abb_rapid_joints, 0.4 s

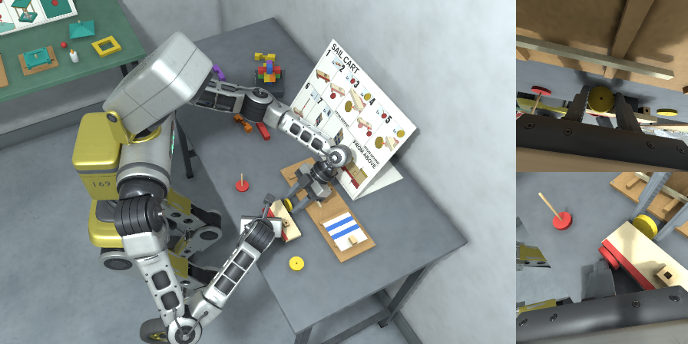R joints 15 38 -24 127 -108 82 -34, 339 -86 23, 7 67 -74, 99 -11 -1, 0. L joints 74 -1 -80 42 -69 102 68, 432 -37 24, -62 -26 -74, 39 -92 0, 40. Torso joints 334. Base. Camera 290 -757 1186, 3 59 -81, 100 -5 0
T_ROB_R: MoveAbsJ [14.7,38.5,-24.2,127.2,-107.8,82.3,-34.3], vmax, fine, tool0;
T_ROB_R: g_MoveTo 0.0;
T_ROB_L: MoveAbsJ [74.2,-1.3,-80.0,41.8,-69.5,102.4,67.8], vmax, fine, tool0;
T_ROB_L: g_MoveTo 40.4;
Set_torso [333.7];
Set_base [0.0,0.0,0.0];

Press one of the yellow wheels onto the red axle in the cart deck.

T_ROB_L: MoveAbsJ [73.8,-0.3,-79.9,44.7,-69.3,101.6,69.6], vmax, fine, tool0;
T_ROB_L: g_MoveTo 0.8;
